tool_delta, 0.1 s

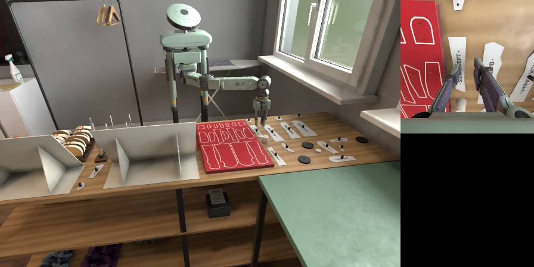R 337 617 1209, 0 100 0, 99 0 14, 28. Base. Camera 666, -2 49 87, 100 4 0

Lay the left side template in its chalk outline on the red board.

R496495500
